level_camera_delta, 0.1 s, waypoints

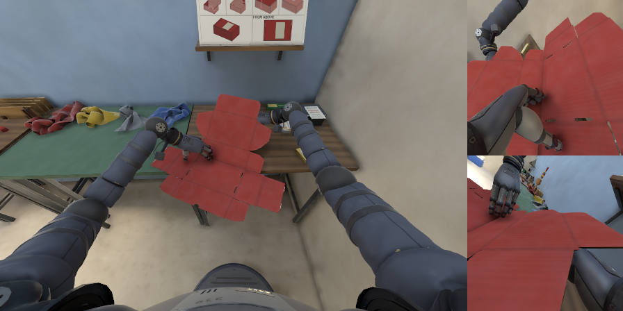R 81 500 586, -25 96 15, -87 -29 40, 28, tips 56 104 74, 26 140 101, 4 154 102, -18 145 98, -40 123 85. L -161 532 448, -1 99 16, -100 0 -7, 93, tips 15 7 125, 21 -101 126, 4 -101 125, -12 -100 122, -27 -97 106. Base. Head 1 49. Camera 1425, 0 75 66, 100 0 0

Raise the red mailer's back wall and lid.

R500500499500499500501t500500500i501503496r501499500l499500500 L500515506500503500501t499500500i500500500m501498501r500499500l499497498 B500500500 E499500
